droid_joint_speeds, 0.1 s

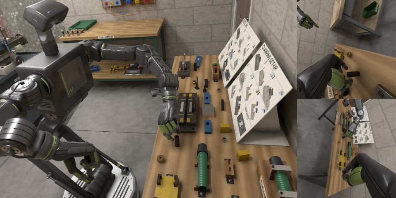R joints 83 86 -62 95 110 -74 -65, 453 -451 201, 35 -20 -91, 40 91 -4, 0, tips 14 37 123, 19 48 125, 6 44 68, -10 41 60, -22 40 55. L joints 84 12 -89 66 106 -45 -74, 589 -87 57, 48 -16 -86, 32 95 0, 18, tips 15 -23 124, 15 -70 125, 7 -44 75, -10 -40 66, -22 -39 60. Torso joints 383. Base. Camera 795 -768 703, -34 77 -54, 94 33 -12

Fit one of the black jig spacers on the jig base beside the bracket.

[0.00, 0.00, 0.00, 0.00, 0.00, 0.00, 0.00, 1.00, 0.000, 0.000, 0.000, 0.000, 0.000, 0.000, 0.000, 0.000, 0.000, 0.000, 0.000, 0.000, 0.000, 0.000, 0.000, -0.08, -0.08, 0.03, -0.18, 0.02, -0.01, -0.14, 0.88, 0.001, -0.009, 0.000, 0.000, 0.000, 0.000, 0.000, 0.000, 0.000, 0.000, 0.000, 0.000, 0.000, 0.000, 0.000, 0.000, 0.000, 0.000, 0.00]
